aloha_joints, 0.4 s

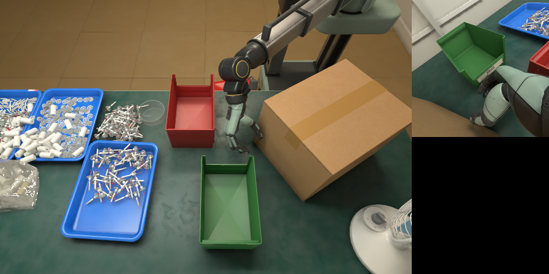R joints 45 90 170 185 37 -67 19, 735 -472 83, 36 67 -65, 62 -69 -37, 44, tips 15 17 125, 21 76 125, 4 76 125, -12 77 122. Torso joints 490. Camera 1115 -604 759, -51 -2 -86, -1 100 -1
[0.787, 1.566, 0.170, 0.185, 0.639, -1.173, 0.336, 0.46, 0.015, 0.017, 0.125, 0.021, 0.076, 0.125, 0.004, 0.076, 0.125, -0.012, 0.077, 0.122, 0.490]

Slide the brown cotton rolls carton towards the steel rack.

[0.787, 1.560, 0.147, 0.161, 0.616, -1.132, 0.398, 0.46, 0.015, 0.017, 0.125, 0.021, 0.076, 0.125, 0.004, 0.076, 0.125, -0.012, 0.077, 0.122, 0.490]
